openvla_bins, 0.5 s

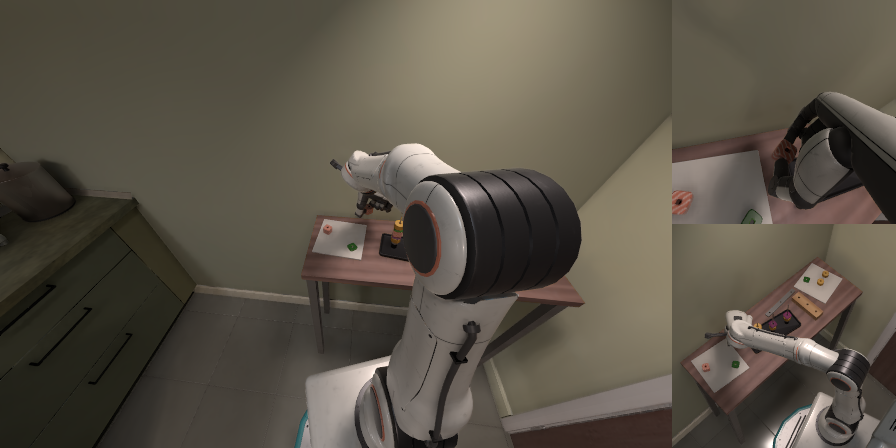R 120 -47 846, -12 63 77, 75 -45 48, 13, tips 24 43 154, 25 91 156, 9 64 89, -14 60 80, -31 59 73. Base. Camera 682, 0 -73 -69

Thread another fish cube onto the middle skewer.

185 123 90 129 85 88 0 128 128 128 128 128 128 128 128 128 128 128 128 128 128 128 128 128 128
